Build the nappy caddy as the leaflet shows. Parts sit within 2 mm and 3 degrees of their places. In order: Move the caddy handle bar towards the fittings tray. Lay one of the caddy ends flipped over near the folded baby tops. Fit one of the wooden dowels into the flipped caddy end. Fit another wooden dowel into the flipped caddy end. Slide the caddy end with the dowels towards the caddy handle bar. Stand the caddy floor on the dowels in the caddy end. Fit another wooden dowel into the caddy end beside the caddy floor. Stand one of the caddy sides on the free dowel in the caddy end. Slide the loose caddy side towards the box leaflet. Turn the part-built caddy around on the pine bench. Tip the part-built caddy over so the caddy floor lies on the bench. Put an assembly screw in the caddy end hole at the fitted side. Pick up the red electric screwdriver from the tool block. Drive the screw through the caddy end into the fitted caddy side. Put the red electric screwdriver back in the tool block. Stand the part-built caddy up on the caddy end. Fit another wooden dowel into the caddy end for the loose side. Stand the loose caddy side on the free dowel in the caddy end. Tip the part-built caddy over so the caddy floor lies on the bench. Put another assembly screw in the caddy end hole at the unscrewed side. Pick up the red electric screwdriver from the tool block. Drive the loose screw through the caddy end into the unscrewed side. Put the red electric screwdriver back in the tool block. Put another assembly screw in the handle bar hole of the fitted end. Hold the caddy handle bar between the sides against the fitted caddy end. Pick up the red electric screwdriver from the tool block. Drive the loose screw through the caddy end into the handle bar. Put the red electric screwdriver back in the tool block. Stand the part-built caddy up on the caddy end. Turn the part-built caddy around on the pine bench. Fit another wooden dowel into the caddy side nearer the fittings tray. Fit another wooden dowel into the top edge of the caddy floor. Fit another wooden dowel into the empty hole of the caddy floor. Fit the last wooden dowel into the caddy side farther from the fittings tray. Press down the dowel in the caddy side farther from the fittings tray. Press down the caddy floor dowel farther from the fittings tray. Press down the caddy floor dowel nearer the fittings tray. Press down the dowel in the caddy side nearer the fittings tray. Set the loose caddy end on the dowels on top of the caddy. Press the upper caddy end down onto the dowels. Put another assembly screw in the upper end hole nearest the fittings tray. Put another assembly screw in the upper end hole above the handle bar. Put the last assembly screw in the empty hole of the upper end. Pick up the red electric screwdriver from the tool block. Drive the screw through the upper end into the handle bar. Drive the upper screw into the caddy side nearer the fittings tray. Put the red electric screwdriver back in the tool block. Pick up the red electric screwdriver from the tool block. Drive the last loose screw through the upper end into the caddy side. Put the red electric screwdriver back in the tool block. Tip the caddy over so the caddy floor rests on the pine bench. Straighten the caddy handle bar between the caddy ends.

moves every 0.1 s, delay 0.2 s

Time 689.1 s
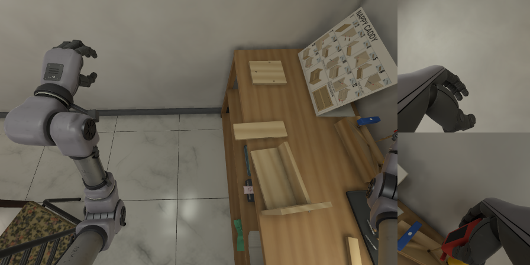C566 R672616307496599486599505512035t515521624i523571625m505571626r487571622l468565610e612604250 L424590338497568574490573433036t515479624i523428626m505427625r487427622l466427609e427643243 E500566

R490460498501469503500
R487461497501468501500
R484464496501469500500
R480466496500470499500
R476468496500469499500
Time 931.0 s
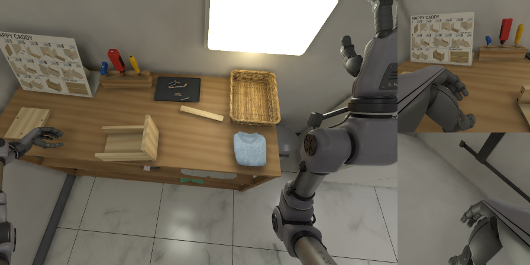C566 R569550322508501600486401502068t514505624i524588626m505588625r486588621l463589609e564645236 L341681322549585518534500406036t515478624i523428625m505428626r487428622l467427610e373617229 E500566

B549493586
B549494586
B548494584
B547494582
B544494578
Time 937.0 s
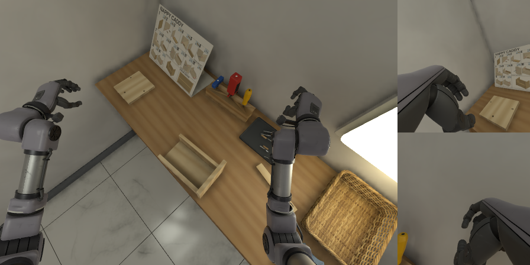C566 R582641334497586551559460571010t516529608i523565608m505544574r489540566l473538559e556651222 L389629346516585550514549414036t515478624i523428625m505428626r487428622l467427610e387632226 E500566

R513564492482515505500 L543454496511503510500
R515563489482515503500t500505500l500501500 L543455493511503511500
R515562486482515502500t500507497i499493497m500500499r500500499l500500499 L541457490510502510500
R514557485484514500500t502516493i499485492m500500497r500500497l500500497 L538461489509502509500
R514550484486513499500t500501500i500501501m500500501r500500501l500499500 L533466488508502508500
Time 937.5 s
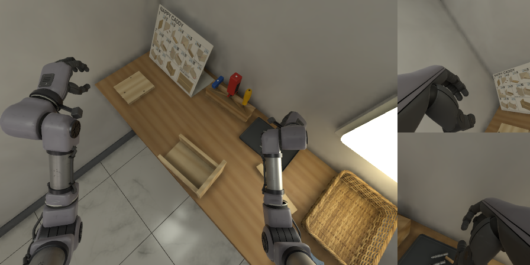C566 R588675328497598521579489561008t516529609i522562609m505544574r489540566l473538560e556650225 L410605344504575566500566425036t515478624i523428625m505428626r487428622l467427610e408641236 E500566

R511539486489510499500m500500501r500500501l500500501 L525473489506502506500
R508527489492507499500 L517481491504501504500
R504514494495504499500 L509490495502501502500
hold
R500500500
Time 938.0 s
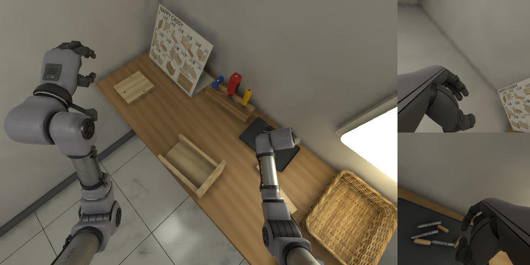C566 R594696320500600501589499546005t516532608i522561610m505544574r489540566l473537560e556650228 L423590339497567574491573433036t515478624i523428625m505428626r487428622l467427610e427643243 E500566

hold
R500501501 L500500500
R498508503
R496515504500499501500
R495520505
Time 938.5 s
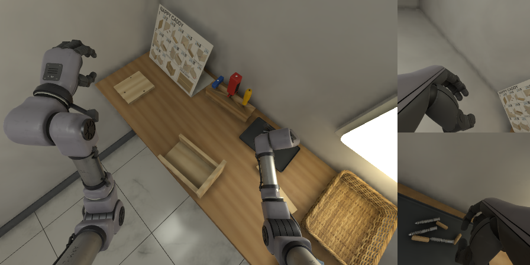C566 R594697320501600500589499546006t516531608i522562610m505544574r489540566l473537560e556649228 L424590339498567574490573433036t515478624i523428625m505428626r487428622l467427610e426643243 E500566

R497521503
R498519502
R499514500
R500507500
hold
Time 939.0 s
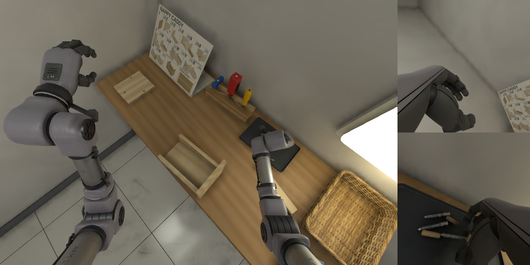C566 R592706322500600500589500546006t516531608i522562610m505544574r489540566l473537560e555649230 L424590339498567574490573433036t515478624i523428625m505428626r487428622l467427610e426643243 E500566

hold
R500501500
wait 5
Rt500505500i500497500
Rt500507500i500495500
Rt500506500
Ri500495500
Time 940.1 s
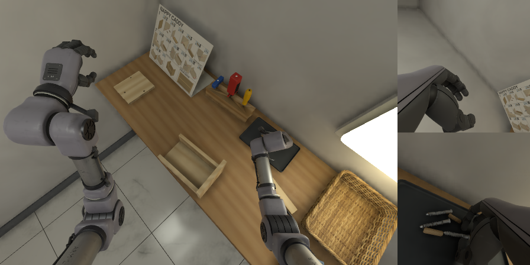C566 R593707322500600500589500546001t516535608i522559609m505544574r489540566l473537560e555649230 L424590339498567574490574433036t515478624i523428625m505428626r487428622l467427610e426643243 E500566

Rt500502500i500495500
Ri500498500
Rt500499499i500499499l500500499
Rt501502498i500498498m500500497r500500497l500500497
hold
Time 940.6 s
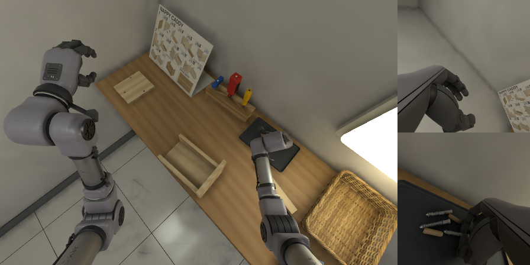C566 R593707322500600500589500546000t516538608i522555609m505544574r489540566l473537560e555649230 L424590339498567574490574433036t515478624i523428625m505428626r487428622l467427610e426643243 E500566

R500501500t501504499i500497499m500500497r500500497
Rt500503499i500497499m500500497r500500497l500500498
Rm500500497r500500497l500500498
Rm500500497l500500498
Ri500497499m500500497r500500497l500500498
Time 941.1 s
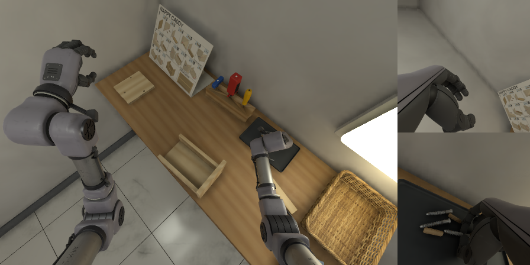C566 R593708322500600500589500546000t516538607i522554609m505544569r489540561l473537556e555649230 L424590339498567574490574433036t515478624i523428625m505428626r487428622l467427610e426643243 E500566

Rm500500497r500501498l500501498
R500499500
R500495499m500501498r500501499l500501499
R500491499
R500489500
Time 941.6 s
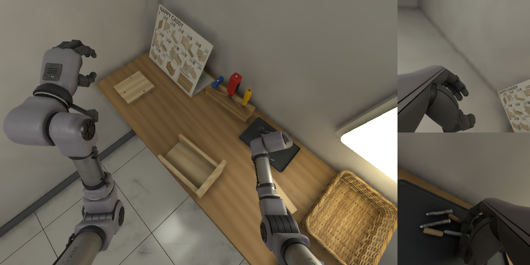C566 R593707322499600500589500546000t515538607i521554609m505544566r488541558l473538553e555649230 L424590339498567574490573433036t515478624i523428625m505428626r487428622l467427610e426643243 E500566

R500486501t501503499i500497498r500501499l500501499
R500479500
R500479500
hold
R500497500
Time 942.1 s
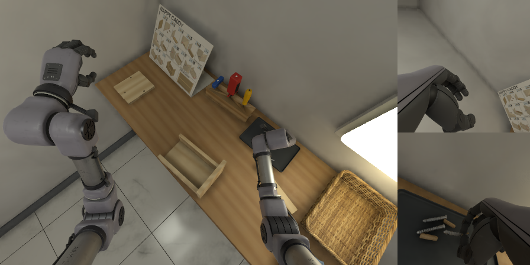C566 R593698322500600501589500546000t515538608i521554609m505545565r488542557l472539552e555649229 L424590339498567574490574433036t515478624i523428625m505428626r487428622l467427610e426643243 E500566

hold
hold
R504496485501505499500
R509491468502510497500
R513486451503515496500
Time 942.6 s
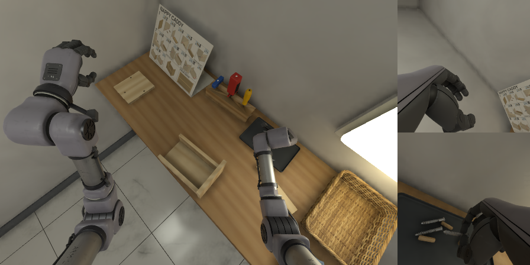C566 R593697320500600501590500544000t515538608i521553609m505545565r488542557l472539552e555650228 L424590339498567574490574433036t515478624i523428625m505428626r487428622l467427610e426643243 E500566

R515482443504518495500
R516480439504520495500
R516480437504521495500
R517479437504521495500
R517479437504521495500
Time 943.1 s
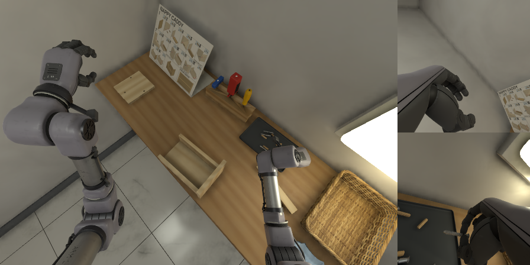C566 R600688292509599507598490515000t515538608i521553609m505545565r488542557l472539552e558654205 L424590339498567574490573433036t515478624i523428625m505428626r487428622l467427610e426643243 E500566

R517479437504521495500
R516481439503520495500
R515481442503519495500
R514483448503517495500
R512486459502514496500
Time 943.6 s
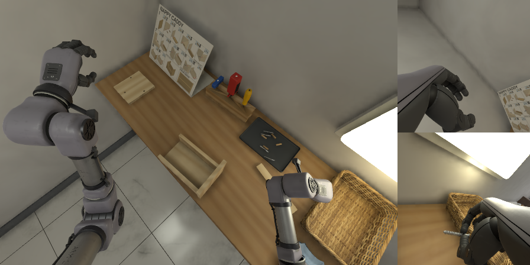C566 R608678261520598509596482479000t515538608i521553609m505545565r488542557l472539552e565651182 L424590339498567574490573433036t515478624i523428625m505428626r487428622l467427610e426643243 E500566

R508490470501511497500
R504495485
R501499495500502500500
hold
hold
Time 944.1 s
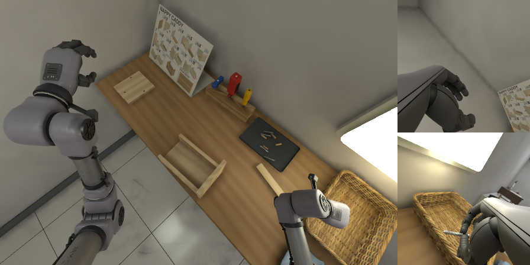C566 R612673248526596508591479464000t515538608i521553609m505545565r488542557l472539552e571647173 L424590339498567574490573433036t515478624i523428625m505428626r487428622l467427610e426643243 E500566

R500500500
B496502505
B490505515
B483509528
B476512539
B469515549
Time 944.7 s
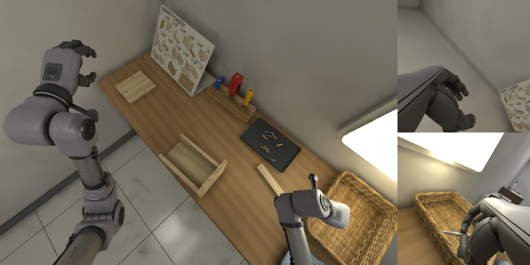C566 R612673248526596508591479464000t515538608i521553609m505545565r488542557l472539552e571647173 L424590339498567574490574433036t515478624i523428625m505428626r487428622l467427610e425643241 E500566

B463517559
B458519566
B454521573
B450523579
B447524583
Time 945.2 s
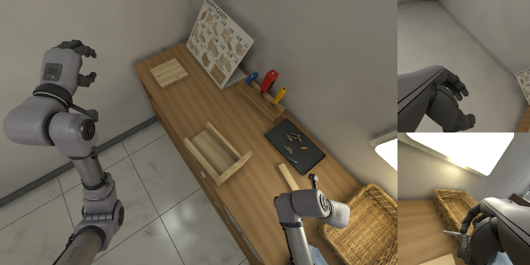C566 R612673248526596508591479464000t515538608i521553609m505545565r488542557l472539552e570647173 L424590339498567574490574433036t515478624i523428625m505428626r487428622l467427610e423643239 E500566

B446524584
B447523584
B448523582
B450522579
B453521574
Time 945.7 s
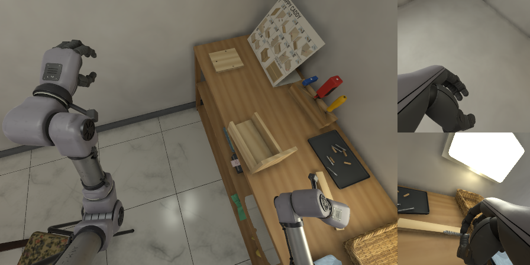C566 R611673248526596507591479464000t515538608i521553609m505545565r488542557l472539552e570647173 L424590339498567574490574433036t515478624i523428625m505428626r487428622l467427610e423643239 E500566

B457520568
B462518560
B468515551
B475512541
B482509529
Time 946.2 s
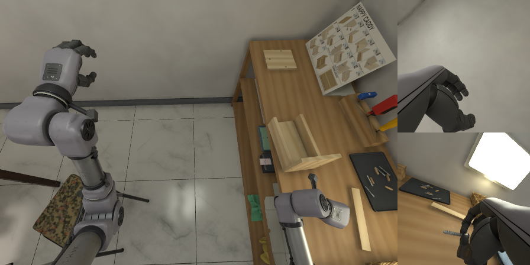C566 R611673248525596508591479464000t515538608i521553609m505545565r488542557l472539552e571647173 L424590339498567574490574433036t515478624i523428625m505428626r487428622l467427610e424643241 E500566

B489506517
hold
hold
hold
hold
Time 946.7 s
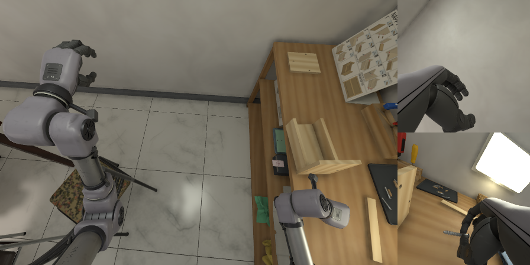C566 R611673247525596508591479464000t515538608i521553609m505545565r488542557l472539552e571647173 L424590338498567574490573433036t515478624i523428625m505428626r487428622l467427610e426643243 E500566

hold
hold
hold
R501511501
R501523502
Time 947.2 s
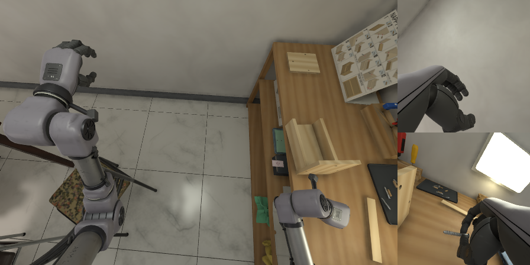C566 R612673248525596508591479464000t515538608i521553609m505545565r488542557l472539552e571647173 L424590339498567574490573433036t515478624i523428625m505428626r487428622l467427610e426643243 E500566

R500527502
R500521502500499500500
R501512501
hold
R500500500
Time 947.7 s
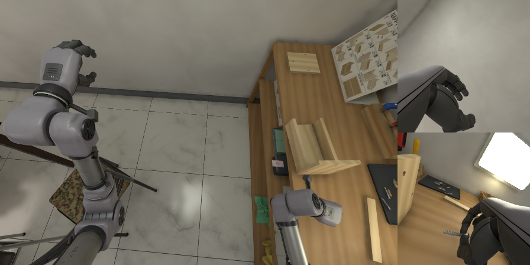C566 R612683249526596508591479465000t515538608i521553609m505545565r488542557l472539552e569647173 L424590339498567574490573433036t515478624i523428625m505428626r487428622l467427610e426643243 E500566

hold
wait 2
R501505510
R502511521
R503517533499499500500
R504518537
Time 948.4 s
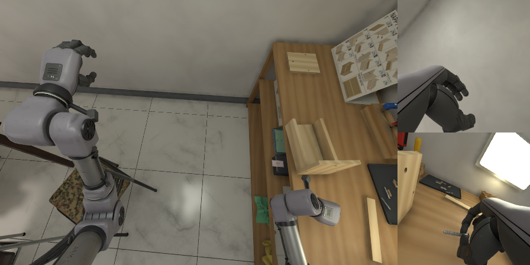C566 R612684251525596508591479465000t515538608i521553609m505545565r488542557l472539552e568649177 L424590338498567574490573433036t515478624i523428625m505428626r487428622l467427610e426643243 E500566

R504515535
R502510531
R501506524
R500503518
R500501510
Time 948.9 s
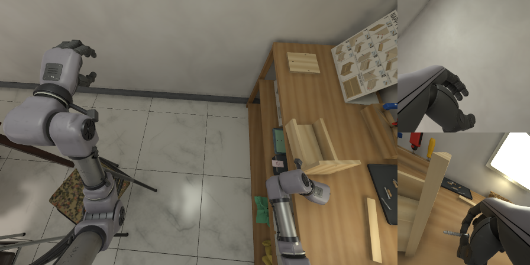C566 R614692268525596507592478466000t515538608i521553609m505545565r488542557l472539552e566652193 L424590339498567574490574433036t515478624i523428625m505428626r487428622l467427610e426643243 E500566

hold
hold
hold
R500500502499499500500
R500500504
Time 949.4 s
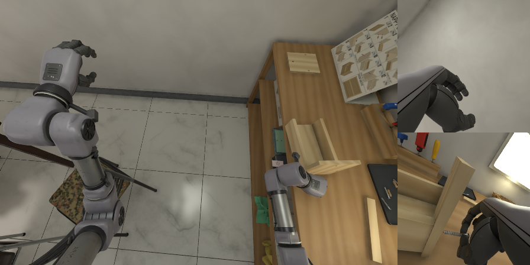C566 R614692271525596507592478466000t515538608i521553609m505545565r488542557l472539552e565653196 L424590339498567574490573433036t515478624i523428625m505428626r487428622l467427610e426643243 E500566

R500500506
R500500505
R500500504
R500500503
R500500503
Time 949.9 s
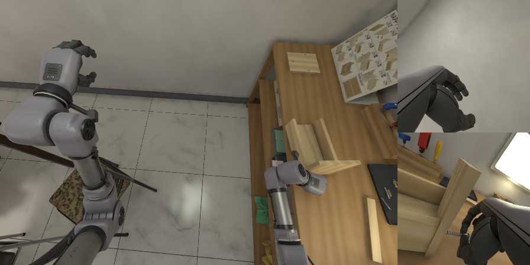C566 R614692274525597506592478467000t515538608i521553609m505545565r488542557l472539552e565653198 L424590339498567574490574433036t515478624i523428625m505428626r487428622l467427610e426643243 E500566

R501501503
R500501502
R498500501
R498498501
hold
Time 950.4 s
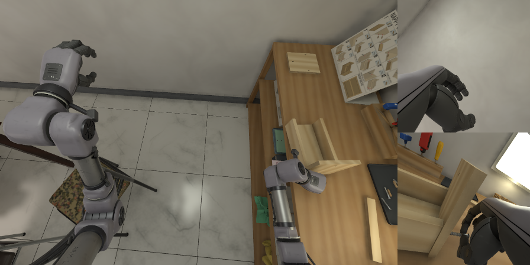C566 R614693275525597506592478467000t515538608i521553609m505545565r488542557l472539552e565653200 L424590339498567574490574433036t515478624i523428625m505428626r487428622l467427610e426643243 E500566

R502498502
R502500502
R501501502
R500502502
R499501503
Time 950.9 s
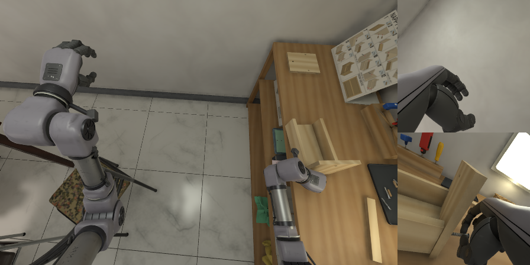C566 R614692276525597506592478467000t516538607i521553609m505545565r488542557l472539552e565653200 L424590339498567574490574433036t515478624i523428625m505428626r487428622l467427610e426643243 E500566

R499500504
hold
hold
hold
Rt500502499i500498499
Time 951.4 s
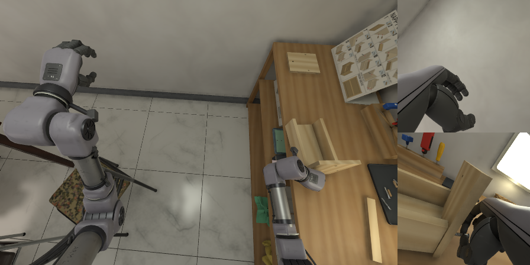C566 R614692277525597506592478467000t516538607i521553609m505545565r488542557l472539552e564653202 L424590339498567574490573433036t515478624i523428625m505428626r487428622l467427610e426643243 E500566

Rt500501500i500499500
Rt500499500i500501500
hold
Rt500499500i500501500
Rt500498500i500501500
Rt500496500i500504500
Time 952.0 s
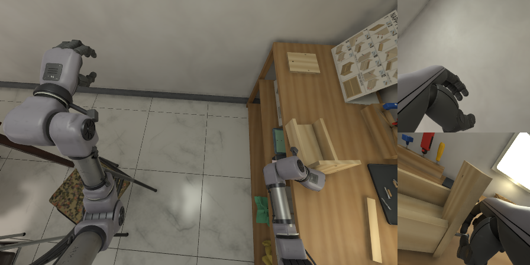C566 R614692277525597506592478467000t515537608i522554609m505545565r488542557l472539552e564653202 L424590339498567574490573433036t515478624i523428625m505428626r487428622l467427610e426643243 E500566

Rt500493500i501507500m500499504r500499504l500499503
Rm500500506r500499505l500499505
Ri500504501m500500506r500499505
Rt500499501m500500505r500499505l500499504
Rm500499504r500499504l500499503
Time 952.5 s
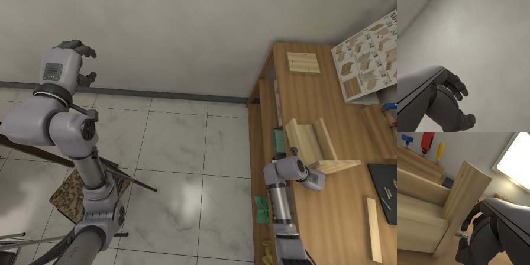C566 R614692277525597506592478467006t515531608i522561609m505544569r488541561l473538556e564653202 L424590339498567574490573433036t515478624i523428625m505428626r487428622l467427610e426643243 E500566

Ri500501500
hold
hold
hold
R498490496500500499500
R495481491
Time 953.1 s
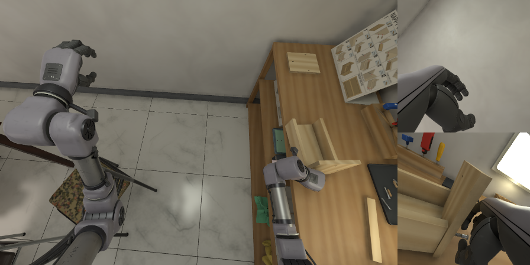C566 R614692277525597506592478467007t515531609i522563610m505543574r489540566l473538559e564653202 L424590339498567574490573433036t515478624i523428625m505428626r487428622l467427610e426643243 E500566

R495479480
R496483469
R497487466
R498489469
R499492478
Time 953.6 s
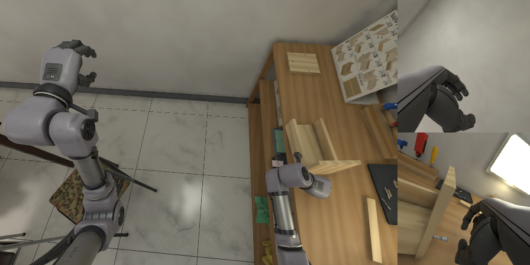C566 R612684266526596507592478467007t515531609i522563610m505543574r489540566l473538559e565652191 L424590339498567574490573433036t515478624i523428625m505428626r487428622l467427610e426643243 E500566

R499495484
R499498491
R500499497
hold
hold
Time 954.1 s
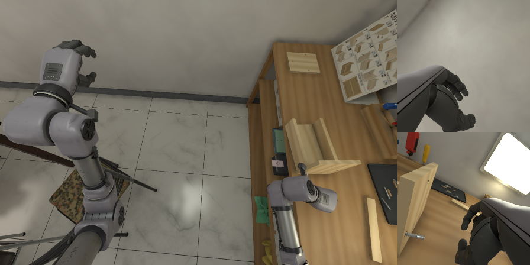C566 R611681258526596507592477467007t515531609i522563610m505543574r489540566l473538559e566651183 L424590339498567574490573433036t515478624i523428625m505428626r487428622l467427610e426643243 E500566

hold
hold
R500497487
R500493472
R500490456
R500488449
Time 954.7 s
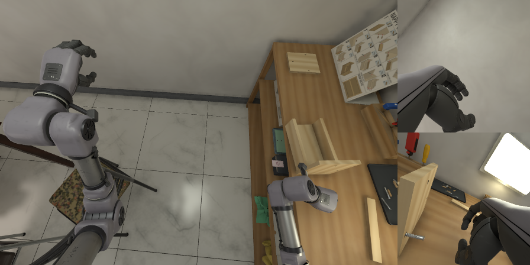C566 R611680256526596507592477467007t515531609i522563610m505543574r489540566l473538559e567649178 L424590339498567574490574433036t515478624i523428625m505428626r487428622l467427610e426643243 E500566

R500486450
R500486452
R500489458
R501491465
R500493475
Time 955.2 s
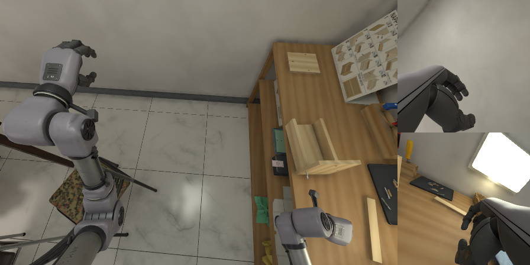C566 R611674231526596507592477467007t515531609i522563610m505543574r489540566l473538559e574636153 L424590339498567574490573433036t515478624i523428625m505428626r487428622l467427610e426643243 E500566

R500495483
R500498491
R500499496
hold
hold
